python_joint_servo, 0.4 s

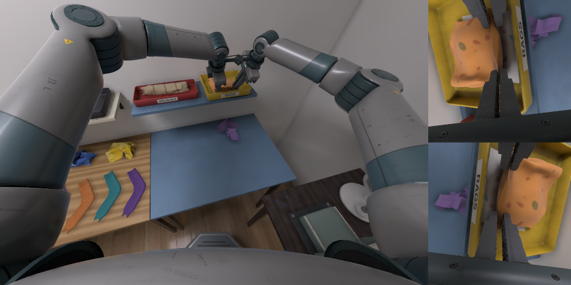R joints 87 27 -82 73 79 -66 -61, 838 -116 395, 41 28 -87, 85 22 48, 9. L joints 105 7 -113 73 82 -60 -7, 814 -23 398, 50 -5 -86, -85 -21 -48, 3. Torso joints 869. Base. Head 0 52. Camera 134 -1 807, 62 0 -79, 0 -100 0
right.servo_j([1.524, 0.470, -1.427, 1.272, 1.384, -1.158, -1.059])
right.gripper.move(0.009)
left.servo_j([1.828, 0.119, -1.969, 1.269, 1.437, -1.040, -0.125])
left.gripper.move(0.003)
torso.move(0.869)
base.move(0.000, 0.000, 0.000)
head.move(-0.001, 0.902)

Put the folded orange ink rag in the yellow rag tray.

right.servo_j([1.526, 0.456, -1.423, 1.243, 1.391, -1.160, -1.077])
right.gripper.move(0.020)
left.servo_j([1.825, 0.118, -1.967, 1.254, 1.434, -1.037, -0.136])
left.gripper.move(0.020)
head.move(-0.001, 0.901)
